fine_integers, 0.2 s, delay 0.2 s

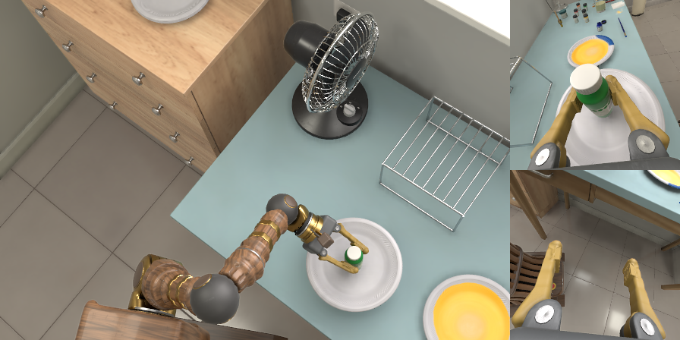R 401 -95 23, 23 78 -58, 96 -28 -1, 100. L 478 361 153, 83 -30 -47, -34 -94 0, 34. Camera 488 36 1611, -18 32 -93, 98 18 -12
40075,-9528,2349,-19156,-14219,-9783,10000,47831,36106,15312,25139,-4446,15125,3425

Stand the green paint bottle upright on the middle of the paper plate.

40078,-9530,2352,-19162,-14219,-9795,10000,47928,36258,12939,25140,-4440,15116,3058
